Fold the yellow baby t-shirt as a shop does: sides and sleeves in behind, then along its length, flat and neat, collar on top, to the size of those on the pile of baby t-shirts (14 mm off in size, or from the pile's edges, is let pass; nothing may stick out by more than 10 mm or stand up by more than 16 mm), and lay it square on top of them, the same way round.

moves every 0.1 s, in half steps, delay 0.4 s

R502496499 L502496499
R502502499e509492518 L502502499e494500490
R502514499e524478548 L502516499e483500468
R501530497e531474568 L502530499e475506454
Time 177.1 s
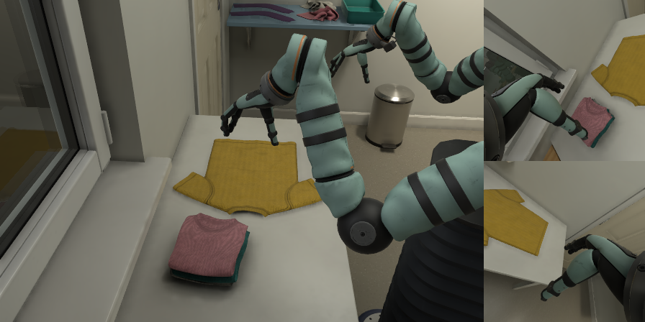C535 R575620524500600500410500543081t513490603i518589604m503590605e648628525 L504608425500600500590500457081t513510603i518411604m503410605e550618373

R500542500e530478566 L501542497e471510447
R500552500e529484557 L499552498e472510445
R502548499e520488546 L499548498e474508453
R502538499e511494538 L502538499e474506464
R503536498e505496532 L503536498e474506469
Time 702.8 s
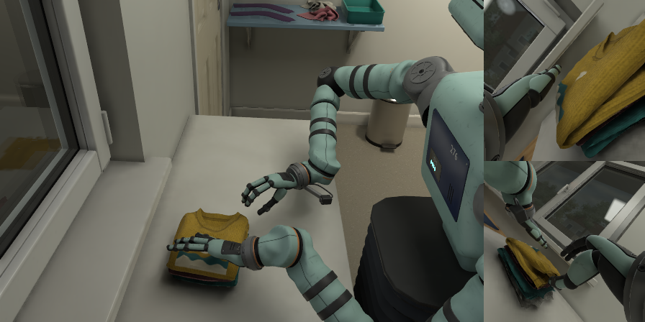C535 R510659433437566459445425464045t512510604i518568605m503568605e566620524 L481673397454588509587547484025t547413562i522380581m503371585e569668337

hold
hold
R502496500 L500492500500504500500
L500486502499508496500
L498482502499512494500
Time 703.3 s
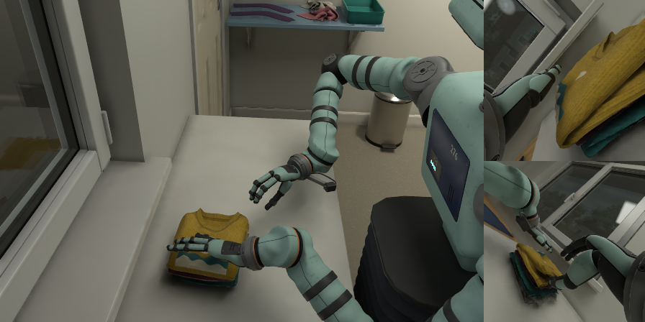C535 R512658433440567456446426460045t512510604i518568605m503568605e568615527 L481673397454589509587547484025t547413562i522380581m503371585e569668337

L496480503499514494500
L497476505499516492500
L497474507499516492500
L495474505497518492500
L495472507496520490500
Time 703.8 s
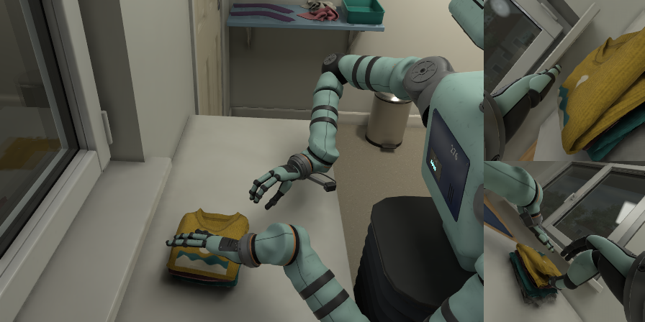C535 R512658433440567456446426460045t512510604i518568605m503568605e568615527 L481670398458590512587543476025t547413562i522380581m503371585e565666335

L493470509496522490500
L493470509496524490500
L493472509494526491500
L492472511494528489500
L492470513494528489500
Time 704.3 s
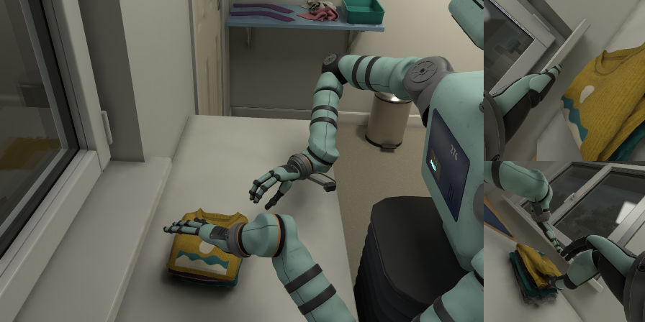C535 R512658433440567456446426460045t512510604i518568605m503568605e568615527 L479664401468594515584535459025t547413562i522380581m503371585e556660332

L492470515492528489500
L490472516492530491500
L490472516492530491500
L491472518490532491500
L491474518489532492500
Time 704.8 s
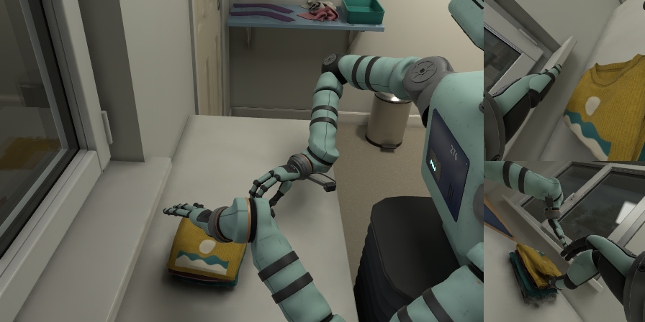C535 R512658433440567456446426460045t512510604i518568605m503568605e568615527 L477657404482597515574523436025t547413562i522380581m503371585e544650331

L491476518490532491500
L491476520490532491500
L491478520489532494500
L493478519489532496500
L493480519489532496500
